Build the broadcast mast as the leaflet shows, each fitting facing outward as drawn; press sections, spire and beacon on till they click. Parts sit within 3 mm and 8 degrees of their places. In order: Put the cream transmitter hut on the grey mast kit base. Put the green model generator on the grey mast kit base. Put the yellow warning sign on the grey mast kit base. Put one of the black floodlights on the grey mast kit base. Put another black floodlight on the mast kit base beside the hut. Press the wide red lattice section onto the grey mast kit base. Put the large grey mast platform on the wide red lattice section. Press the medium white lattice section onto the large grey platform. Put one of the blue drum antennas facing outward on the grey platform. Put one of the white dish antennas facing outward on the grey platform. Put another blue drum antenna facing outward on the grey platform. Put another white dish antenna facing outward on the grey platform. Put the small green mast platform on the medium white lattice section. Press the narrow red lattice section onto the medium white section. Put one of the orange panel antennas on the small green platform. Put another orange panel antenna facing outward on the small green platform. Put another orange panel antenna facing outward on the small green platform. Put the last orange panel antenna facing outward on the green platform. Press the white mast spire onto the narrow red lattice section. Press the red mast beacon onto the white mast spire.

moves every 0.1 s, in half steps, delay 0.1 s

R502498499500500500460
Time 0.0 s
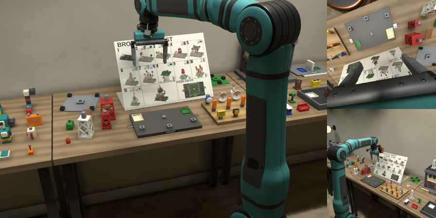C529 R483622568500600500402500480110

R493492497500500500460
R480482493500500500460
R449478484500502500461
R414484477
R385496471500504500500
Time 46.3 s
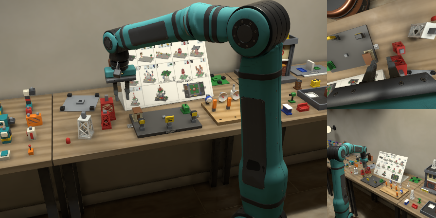C529 R454648546501600500403501476030

R423488562
R438498548500502500500
R460506531
R480510517
R494508506
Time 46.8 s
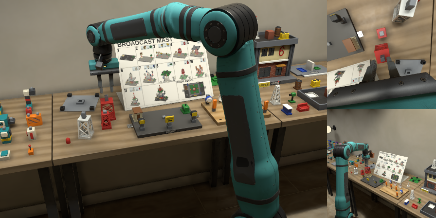C529 R439648558501600500403501477030

hold
hold
hold
hold
hold
hold
R503496498
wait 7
R502506499
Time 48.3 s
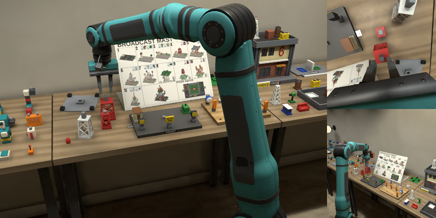C529 R439649559501600500403501477030

R500518500499502503500
R500530500
R502532499
R502528496
R501520497
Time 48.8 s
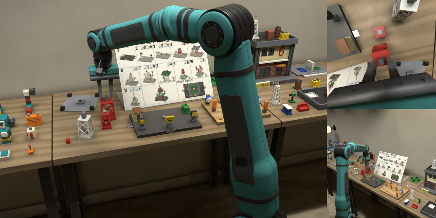C529 R439654559500600500402500478030

R502510499
R502504499
hold
R503498498500500500470
hold
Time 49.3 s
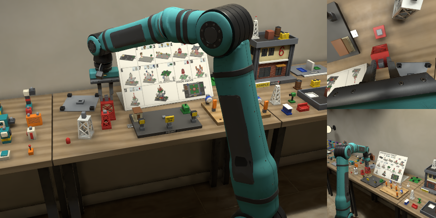C529 R439657559500600500402500478028

hold
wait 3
R502480499
R506458499
R519424496500498500500
R538402494
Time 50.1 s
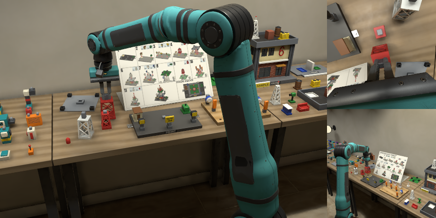C529 R439654559500600500402500478013

R570398489500496500500
R600416487
R624444482500496500500
R636470482502496499500
R639494480502496499500
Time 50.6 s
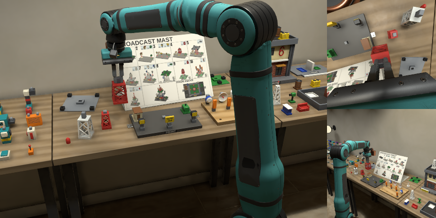C529 R456635556499600500403499476013

R640512482501496497500
R635530480499496498500
R627542483
R603550485
R575554490502498499500
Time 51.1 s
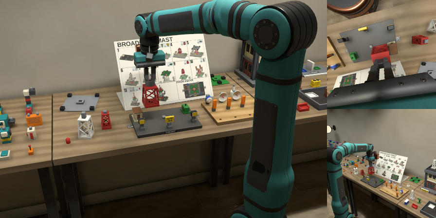C529 R486639552500600499404500473013

R544548492
R523534496
R508516498
hold
hold
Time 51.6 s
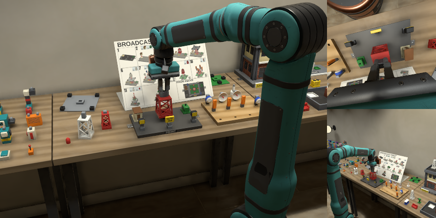C529 R497649551500600500404500472013

hold
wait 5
R501502497
R501504497498502501500
R501510497
R502512499
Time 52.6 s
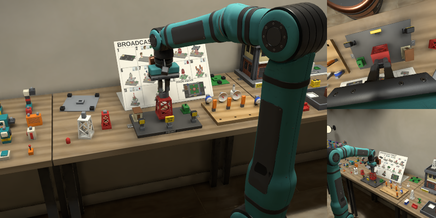C529 R497650550500600500404500472013

R502514499
R502512499
R502516499
R502520499
R502520499
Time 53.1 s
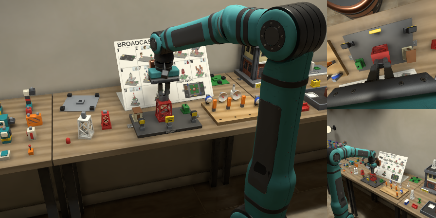C529 R497653550500600499404500473013

R502526499
R502530499
R501530497
hold
R501532497
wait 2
R503514498
R503498498
R503494498
R502494496500500500515
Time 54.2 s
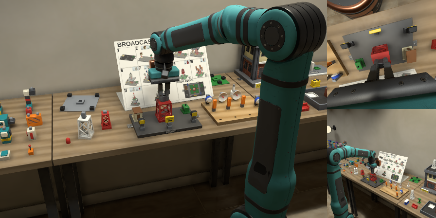C529 R497653550500600499404500473013

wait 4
R502498499
hold
hold
R502480499
R499458498
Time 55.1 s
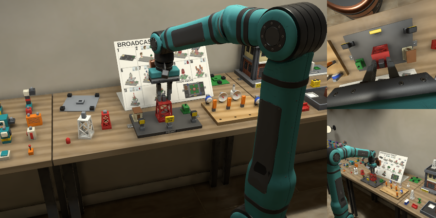C529 R497653550500600499404500473028

R483428491
R461412489500502500500
R423420495500506500500
R390442507500508500518
R369470522500510500500
